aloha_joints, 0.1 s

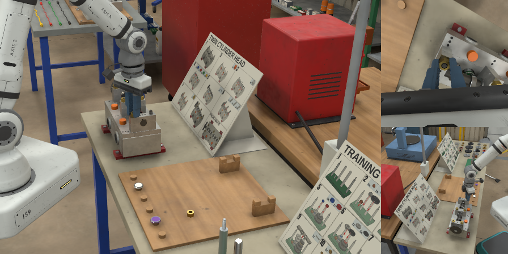R joints -66 13 123 0 44 169, 225 378 148, 0 0 -100, -98 21 0, 16. Torso joints 491. Base. Camera 1043 -884 871, -40 80 -46, 89 46 2
[-1.161, 0.231, 2.146, 0.001, 0.761, 2.946, 0.15, 0.491, 0.000, 0.000, 0.000]

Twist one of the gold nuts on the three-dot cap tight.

[-1.161, 0.228, 2.144, 0.001, 0.765, 2.946, 0.28, 0.491, 0.000, 0.000, 0.000]
